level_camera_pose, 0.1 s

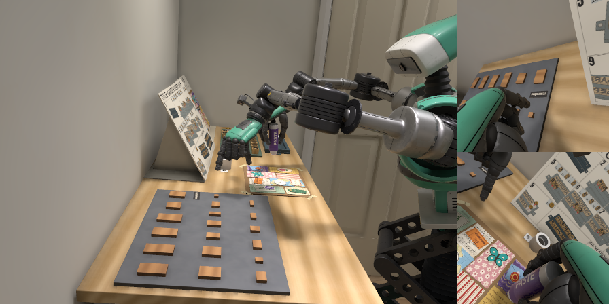R 173 331 1289, 5 100 -1, -98 5 -17, 25, tips 15 25 125, 24 65 126, 6 64 126, -10 41 60, -21 40 55. L 38 356 1083, -1 100 0, 77 1 63, 71, tips 15 12 123, 16 -106 124, 6 -43 77, -10 -40 66, -21 -39 59. Base. Camera 440, 2 28 96, 100 -6 0
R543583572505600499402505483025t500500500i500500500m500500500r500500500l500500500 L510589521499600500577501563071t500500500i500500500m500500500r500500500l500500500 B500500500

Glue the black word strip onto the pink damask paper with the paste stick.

R543583572505600499402505483010t501505499i499496499m500498500l500501499 L510589521499600500577501563072i499500500m500500497l500500499
